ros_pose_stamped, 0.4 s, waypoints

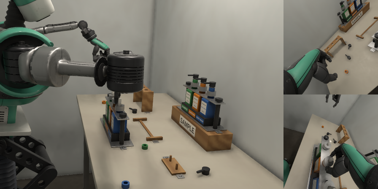R 435 -12 951, -9 8 -99, 59 80 1, 19, tips 14 23 124, 15 69 125, 7 45 63, -10 43 56, -22 42 51. L 515 378 1035, 0 0 -100, -91 42 0, 29, tips 16 -17 125, 15 -77 126, 6 -44 74, -10 -40 66, -21 -39 60. Base. Camera -45 -1045 1293, 48 83 -27, 87 -49 6
right_pose: {position: {x: 0.4346, y: -0.0117, z: 0.9513}, orientation: {x: -0.312, y: -0.948, z: -0.025, w: 0.053}}
right_gripper: {position: 0.0192}
right_thumb: {thumb_x: 0.0138, thumb_y: 0.0230, thumb_z: 0.1238}
right_index: {index_x: 0.0151, index_y: 0.0694, index_z: 0.1254}
right_middle: {middle_x: 0.0066, middle_y: 0.0449, middle_z: 0.0628}
right_ring: {ring_x: -0.0097, ring_y: 0.0427, ring_z: 0.0559}
right_little: {little_x: -0.0219, little_y: 0.0416, little_z: 0.0512}
left_pose: {position: {x: 0.5146, y: 0.3781, z: 1.0352}, orientation: {x: 0.539, y: -0.842, z: 0.000, w: 0.001}}
left_gripper: {position: 0.0287}
left_thumb: {thumb_x: 0.0155, thumb_y: -0.0166, thumb_z: 0.1245}
left_index: {index_x: 0.0149, index_y: -0.0769, index_z: 0.1256}
left_middle: {middle_x: 0.0061, middle_y: -0.0437, middle_z: 0.0743}
left_ring: {ring_x: -0.0097, ring_y: -0.0399, ring_z: 0.0663}
left_little: {little_x: -0.0214, little_y: -0.0386, little_z: 0.0597}
base: {forward: 0.0000, left: 0.0000, turn_left: 0.000}

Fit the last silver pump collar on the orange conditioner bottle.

right_pose: {position: {x: 0.4339, y: -0.0125, z: 0.9506}, orientation: {x: -0.644, y: -0.762, z: -0.047, w: 0.040}}
right_gripper: {position: 0.0053}
right_thumb: {thumb_x: 0.0155, thumb_y: 0.0365, thumb_z: 0.1210}
right_index: {index_x: 0.0168, index_y: 0.0556, index_z: 0.1222}
right_middle: {middle_x: 0.0066, middle_y: 0.0450, middle_z: 0.0635}
right_ring: {ring_x: -0.0098, ring_y: 0.0430, ring_z: 0.0557}
right_little: {little_x: -0.0214, little_y: 0.0409, little_z: 0.0511}
left_pose: {position: {x: 0.5150, y: 0.3783, z: 1.0348}, orientation: {x: 0.539, y: -0.843, z: -0.002, w: 0.002}}
left_gripper: {position: 0.0286}
left_thumb: {thumb_x: 0.0153, thumb_y: -0.0162, thumb_z: 0.1245}
left_index: {index_x: 0.0152, index_y: -0.0765, index_z: 0.1256}
left_middle: {middle_x: 0.0061, middle_y: -0.0437, middle_z: 0.0739}
left_ring: {ring_x: -0.0098, ring_y: -0.0402, ring_z: 0.0655}
left_little: {little_x: -0.0210, little_y: -0.0391, little_z: 0.0593}
base: {forward: -0.0001, left: 0.0004, turn_left: 0.000}
